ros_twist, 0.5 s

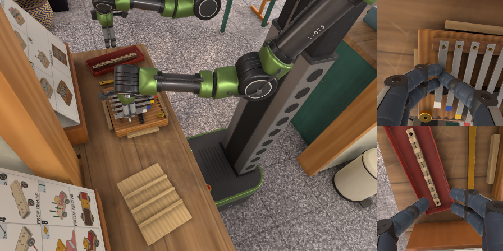R 527 -344 147, 0 0 -100, -1 100 0, 28, tips 0 -23 145, 12 22 147, -12 22 147. L 534 -15 86, -1 0 -100, 1 -100 0, 0, tips 0 6 145, 12 -6 146, -12 -6 147. Base. Camera 618 556 808, -30 -51 -81, -92 36 12

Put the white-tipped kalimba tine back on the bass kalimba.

right_twist: {linear: {x: 0.000, y: 0.000, z: 0.000}, angular: {x: 0.00, y: 0.00, z: 0.00}}
right_gripper: {position: 0.028}
right_thumb: {thumb_x: 0.000, thumb_y: 0.000, thumb_z: 0.000}
right_index: {index_x: 0.000, index_y: 0.000, index_z: 0.000}
right_middle: {middle_x: 0.000, middle_y: 0.000, middle_z: 0.000}
left_twist: {linear: {x: 0.000, y: 0.001, z: -0.019}, angular: {x: 0.00, y: 0.00, z: 0.00}}
left_gripper: {position: 0.000}
left_thumb: {thumb_x: 0.000, thumb_y: 0.000, thumb_z: 0.000}
left_index: {index_x: 0.000, index_y: 0.000, index_z: 0.000}
left_middle: {middle_x: 0.000, middle_y: 0.000, middle_z: 0.000}
cmd_vel: {linear: {x: 0.000, y: 0.000}, angular: {z: 0.000}}
